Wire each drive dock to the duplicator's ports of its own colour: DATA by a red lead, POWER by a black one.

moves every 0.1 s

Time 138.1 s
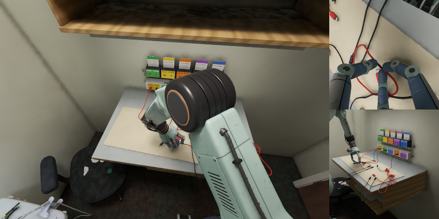C550 R515672335550587496414550506010t500477647i508501643m493501643e513547296 E508550

R499499500499482500500
R499498500499481500500
R499498499498481500500
R499498499498482500500
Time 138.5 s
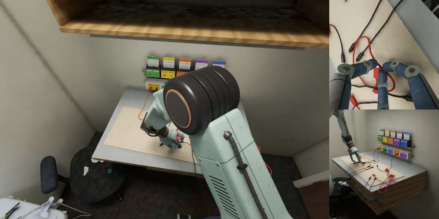C550 R514672335549587508415550481010t500477647i508501643m493501643e512544293 E508550

R500498500498482500500
R500498499498481500500
R499498499498481500500
R499498499497481500500
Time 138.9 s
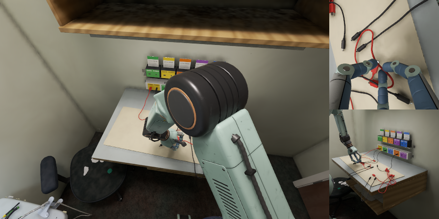C550 R514671335545587519424549457010t500477647i508501643m492501643e513541290 E508550

R499499500497481500500
R500498500497481500500
R500498500497482500500
R500498500497482501500
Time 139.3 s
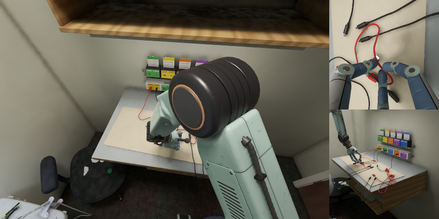C550 R513670335539588527439546435010t500477647i508501643m493501643e515538288 E508550

R500498500497482501500
R500498499497481500500
R499498499498481500500
R499498500497482500500
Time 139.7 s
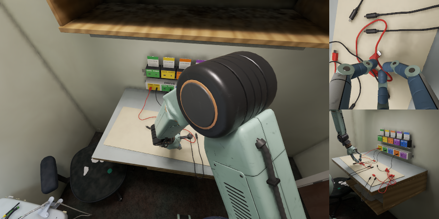C550 R513669335530590533460543419010t500477647i508501643m493501643e518534287 E508550

R500498500497482500500
R500498500497482501500i491499496
R500498500497481501500
R500498500497481500500
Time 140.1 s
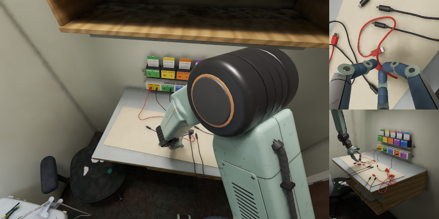C550 R513669335520591535484539409010t500477647i508501643m493501643e522532286 E508550

R500498500498481500500
R500498499498481500500
R500498500497482500500
R499498500497482500500
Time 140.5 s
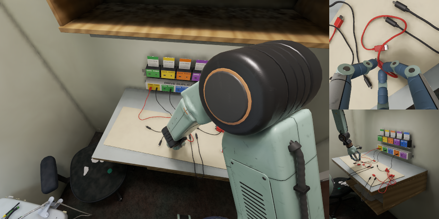C550 R512668335510593536510535407010t500477647i508501643m492501643e525530285 E508550

R499498500498481501500
R500498500498481501500
R500498500498481500500
R500498500498482499500
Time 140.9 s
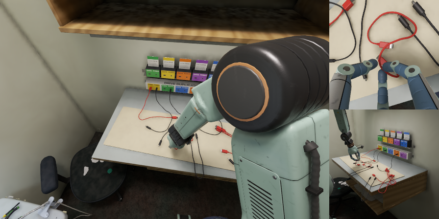C550 R512667335499594534536532412010t500477647i508501643m492501643e529528284 E508550

R500498500498482499500
R499498500498481500500
R499498499498481500500
R500498499499481500500
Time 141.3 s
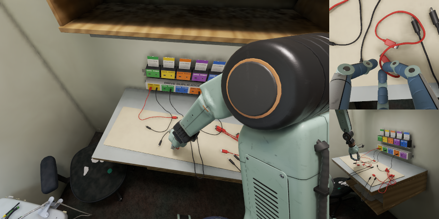C550 R511666335491595530559530425010t500477647i508501643m492501643e532527284 E508550

R500498499499481500500
R500498500500481500500
R499498500500481501500
R499499499501481501500
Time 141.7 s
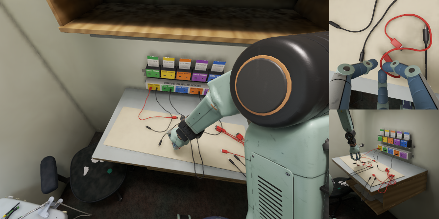C550 R511665334482595526578529445010t500477647i508501643m492501643e536527284 E508550

R499499499502481501500
R500499499501481502500
R500498499501481501500
R500499499501481501500
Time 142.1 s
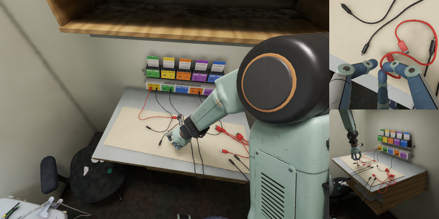C550 R510665334474594521590532470010t500477647i508501643m492501643e538527285 E508550

R500499499501481501500
R500499499501481501500
R499499499501481500500
R499499499501481500500
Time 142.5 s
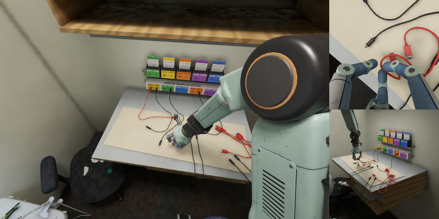C550 R510664333468594514594533498010t500477647i508501643m492501643e540528287 E508550

R499499499501481501500
R500499499501480501500
R500499499501481500500
R500499499502481500500
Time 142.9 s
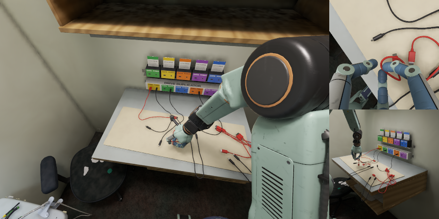C550 R509664332464593506591533525010t500477647i508501643m492501643e541529288 E508550

R499500499501481500500
R499500499501480500500
R499500499501481500500
R499499499501481499500
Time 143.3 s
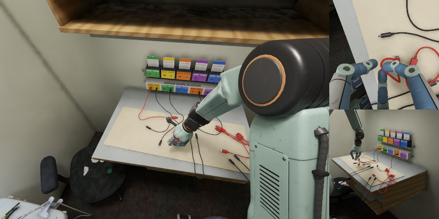C550 R509664332464593498580532551010t500477647i508501643m492501643e541531290 E508550

R499499499501481499500
R499500499500481500500
R499500499500481499500
R499500499501481499500
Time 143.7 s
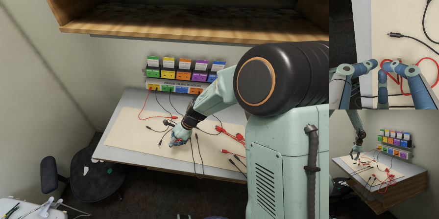C550 R509663331467594488562531572010t500477647i508501643m492501643e540532292 E508550

R499500499501481499500
R500500499500481499500
R499500499499481499500
R499500499500481498500
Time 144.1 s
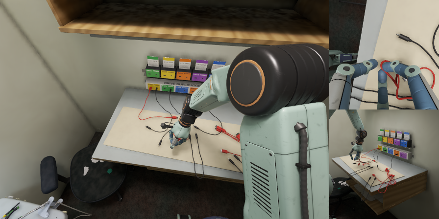C550 R509663330473594480539530587010t500477647i508501643m492501643e538534293 E508550

R499500499500481498500
R499499499500481498500
R498499499499480498500
R498500498499481498500
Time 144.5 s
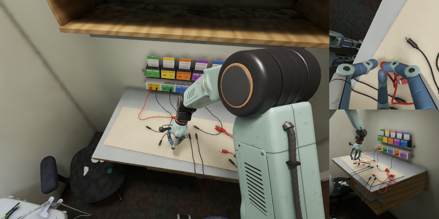C550 R508663330482595473513529595010t500477647i508501643m492501643e535536294 E508550

R499501499499482497500
R499500499499481497500
R499500499498481497500
R498500499498481497500
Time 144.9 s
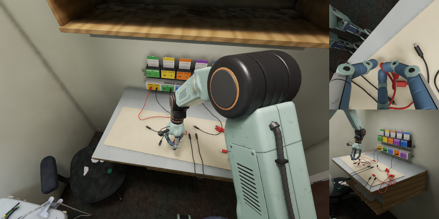C550 R508663329495595468487531594010t500477647i508501643m492501643e531538296 E508550

R498500499498481496500
R498500499498481496500
R499500498497482496500
R499500498497483496500
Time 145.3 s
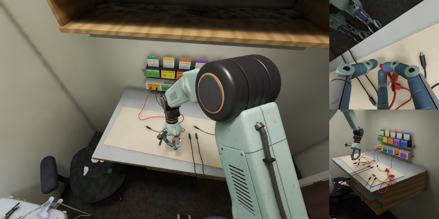C550 R508663328509593465463536586010t500477647i508501643m492501643e526541296 E508550

R499500499499489498500
hold
hold
hold
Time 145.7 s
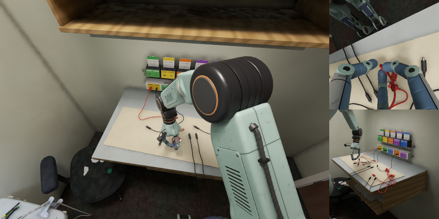C550 R508663328514593466455537581010t500477647i508501643m492501643e524541296 E508550

R499500500498493498500
R498500499497485496500
R498500498496481494500
R498500498496482494500
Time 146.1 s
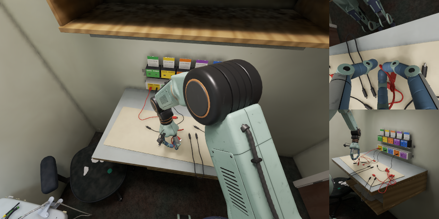C550 R508663327525590466444543571010t500477647i508501643m492501643e521543297 E508550

R499500499496482494500
R499501498497483495500
R499500499498490497500
hold
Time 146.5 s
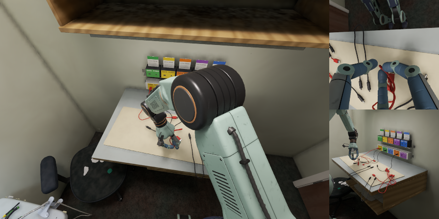C550 R508663327538587469433550555010t500477647i508501643m492501643e516546296 E508550

R500500500
hold
hold
hold
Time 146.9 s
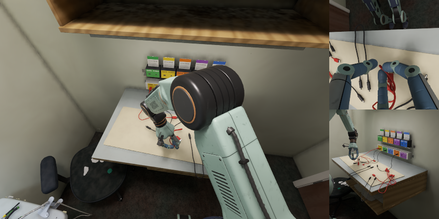C550 R508663327539587468433550555010t500477647i508501643m492501643e516546296 E508550

hold
hold
hold
R500501501501491500500
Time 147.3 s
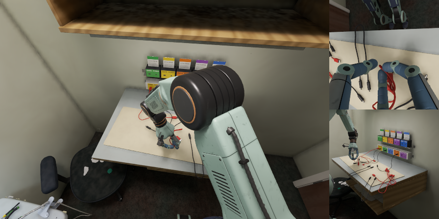C550 R508663327539587468433550555010t500477647i508501643m492501643e516546296 E508550

R499501502502483499500
R498501503503481499500
R499502503503481499500
R499502503502481500500
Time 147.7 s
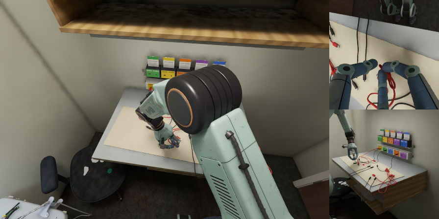C550 R508664328545587481422549539010t500477647i508501643m492501643e513544293 E508550

R499501503501481500500
R499501503501480499500
R500502503501480499500
R500502503500481499500
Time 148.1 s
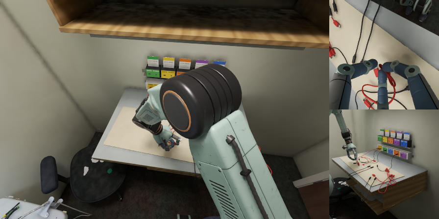C550 R508665330549587498414549513010t500477647i508501643m492501643e511542290 E508550

R500501503500481499500
R499501503500481500500
R500502503499480500500
R500502503499481499500
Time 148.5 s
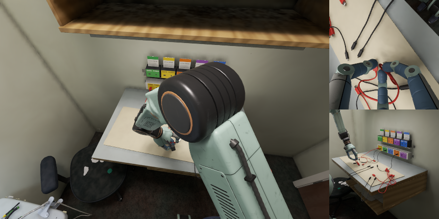C550 R508665332548587512414550487010t500477647i508501643m492500643e510540288 E508550

R500502504499481499500
R499502504499481499500
R500502503498481499500
R500502503498481499500
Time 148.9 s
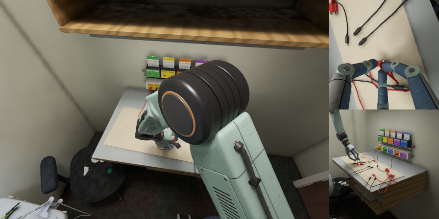C550 R507666334545586524422550462010t500477647i508501643m492501643e511538286 E508550

R501501504498482499500
R501501502499489500500
R500500501
hold
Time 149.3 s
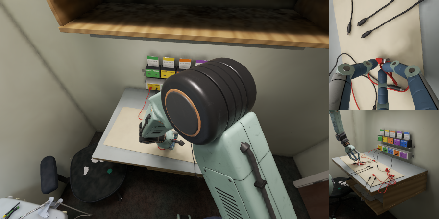C550 R507667335540587530430550449010t500477647i508501643m492500643e512537286 E508550

hold
R492495501500502500500
R484489502500504500500
R478487503500506500500
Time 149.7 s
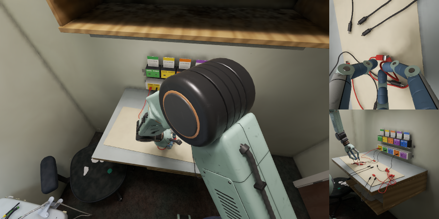C550 R504664336541587528429550451010t500477647i508501643m492500643e511536285 E508550

R474488504500507500500
R471490505500507500500
R470493505500507500500
R470497505500507500500
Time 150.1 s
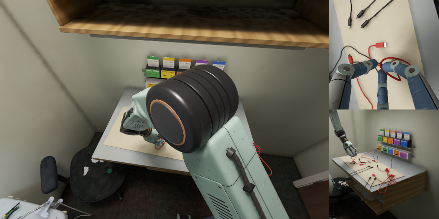C550 R492660337544587524424550459010t500477647i508501643m492500643e505539284 E508550

R469499505500507500500
R469501505500507500500
R469502505500507500500
R470502504500507500500
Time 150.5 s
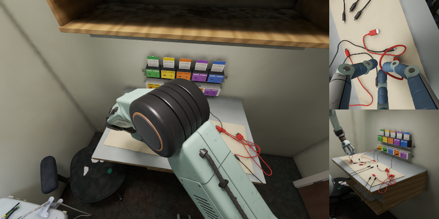C550 R479660339547587519420550467010t500477647i508501643m492500643e498547286 E508550

R470503504500507500500
R470505505501507500500
R470508505501507500500
R471510505500506501500
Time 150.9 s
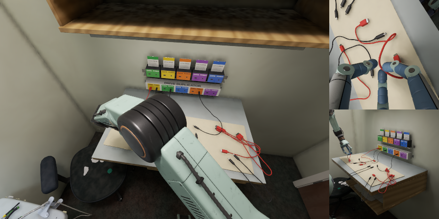C550 R466662341549586514417551476010t500477647i508501643m492500643e490558288 E508550

R473510504500506501500
R478510504500506500500
R483509503500504500500
R490506502
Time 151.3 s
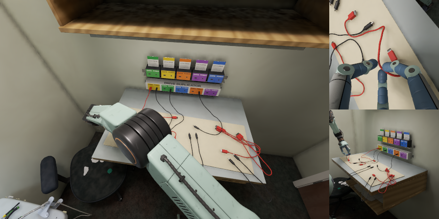C550 R456666343549586510415550482010t500477647i508501643m492500643e484571289 E508550

hold
hold
hold
R499505504
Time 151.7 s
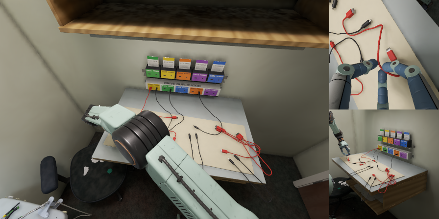C550 R455667343549586510415550482010t500477647i508501643m492500643e484572289 E508550

R498511508500501500500
R498515509
R497514510
R498514509
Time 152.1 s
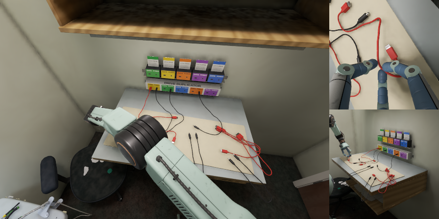C550 R454671346549586509415550483010t500477647i508501643m492500643e483579291 E508550

R498514508
R498512506
R499509502
R500506500
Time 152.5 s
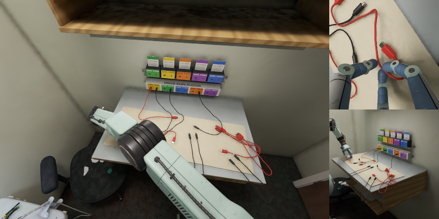C550 R453677349549586509415550483010t500477647i508501643m492500643e482586292 E508550

R500504500
hold
hold
hold
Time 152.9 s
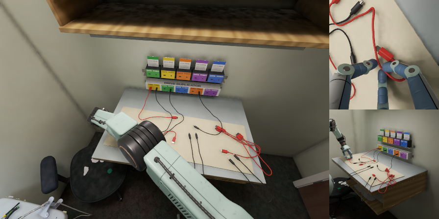C550 R453678349549587509415550483010t500477647i508501643m492500643e482587292 E508550

Ri515513504m486513504
Ri517515505m483515505
Ri518515504m482515504
Ri506505501m495504501
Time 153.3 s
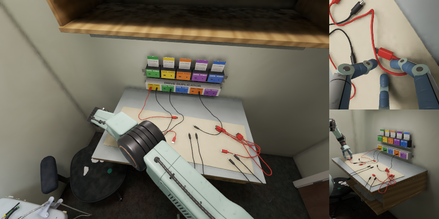C550 R453678349549587509415550483030t500477647i520512646m480512646e482586293 E508550

Rm498501501
Rt500502499i501501500m499500500
Rt500506498i494497498m506496498
Rt500510496i488493495m512493495
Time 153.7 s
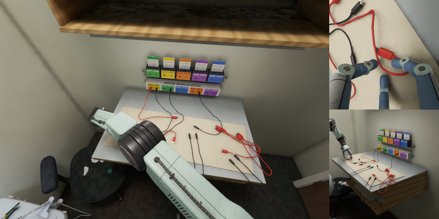C550 R453678349549587509415550483029t500479646i521512646m480511646e482586292 E508550

R500500500t500511495i485492493m514492493
Rt500507497i491495496m509495496
R500498500t500501501i499499501m501500501
R500496500t500498502i504502503m496503503
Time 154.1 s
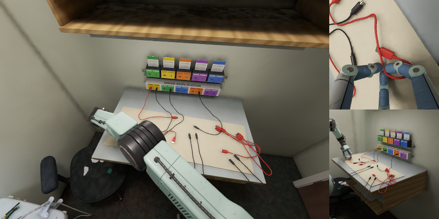C550 R453678349549587509415550483005t500488642i509506641m492504641e482586292 E508550

R500492500t500498502i504502503m495503503
R500488500i504502502m496502502
R500482500t500499501i503502502m497502502
R500476500t500499501i503501502m497501502
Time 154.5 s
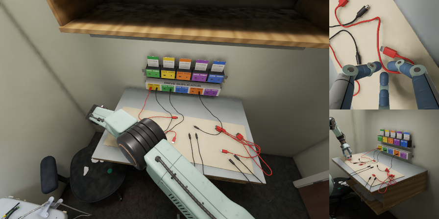C550 R453672349549587509415550483015t500486645i514508644m487508644e483582292 E508550

R500478500t500499501i502501501m498501501
R500489499
R500498500500500500500t500492501i504503501m495503501
hold
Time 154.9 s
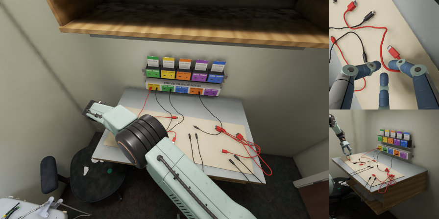C550 R453667349549587509415550483021t500483646i517509646m484509646e483578291 E508550

Ri503502501
hold
hold
hold
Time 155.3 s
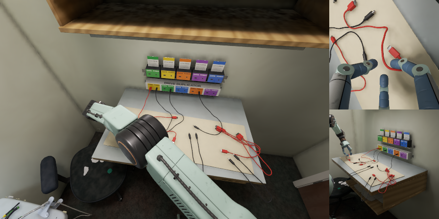C550 R453667349549587510415550483029t500477647i519511647m480511646e483578291 E508550

R507499501500508500500
R515497502499516499500t500504499i495497498m505498499
R519497503499519499500t500501500i499500500m500501500
R519497503499519499500t500505498i493496497m506496497
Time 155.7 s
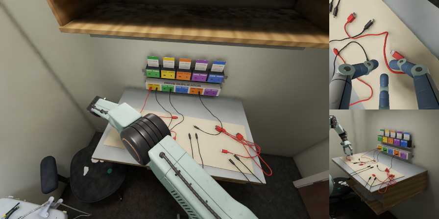C550 R458666350551586499414551499025t500479646i517510646m482511646e486580294 E508550

R519496503498519499500t500500501i502501501m499500501
R519497503498518499500t500499501i502501501
R519497503499518499500
R519497503499519499500
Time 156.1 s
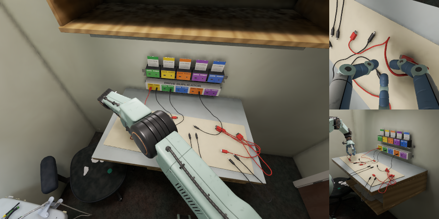C550 R467664350549585484417552522026t500479647i518510646m482510647e491583299 E508550

R519497503498519499500
R519497503498519498500
R519497503499518498500
R519497503499519499500
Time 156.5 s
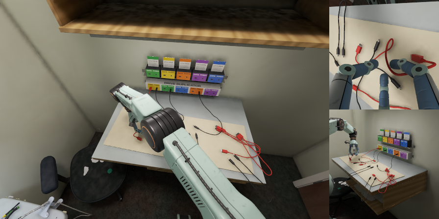C550 R475663351544584469428554543026t500479647i518511646m482510647e496585304 E508550

R519497502498519499500
R519497502498518499500
R519497502499518499500
R520496503499519499500
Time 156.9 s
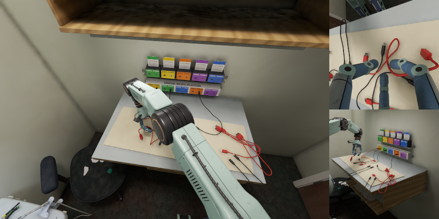C550 R482662352535583455443556560026t500479647i518511646m482510647e504584309 E508550

R519497503499519499500
R520497502499519499500
R520497502499519499500
R520497503498519499500
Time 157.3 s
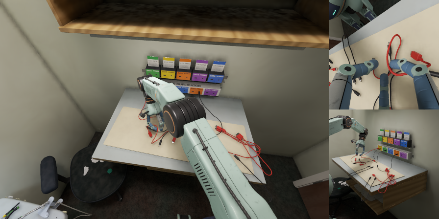C550 R489660352524582447460558571026t500479647i518511647m482510647e512581312 E508550

R519498503498518499500
R519499502499518499500
R520500502499519499500
R520501502499519499500
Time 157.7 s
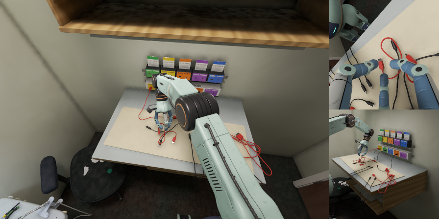C550 R498659353507580440485560579026t500479647i518511647m482510647e521578315 E508550

R519503502499518499500
R519505502499518499500
R518508501499519499500
R517509501499519500500
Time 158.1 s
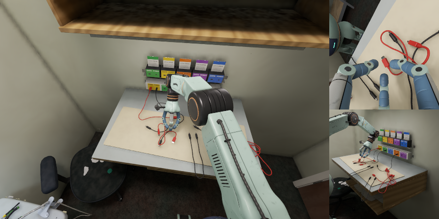C550 R506662354491579439509562578026t500479647i518511647m482510647e530575316 E508550

R516511502499519500500
R515513502499518499500
R515515501499513499500
R514516501499508499500
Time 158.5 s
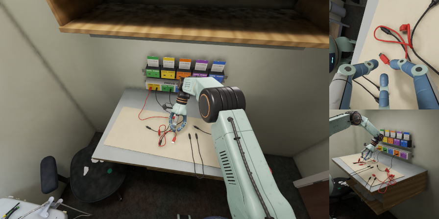C550 R512667355477578441528563572026t500479647i518511647m482510647e538574317 E508550

R509511501500504500500
hold
hold
hold
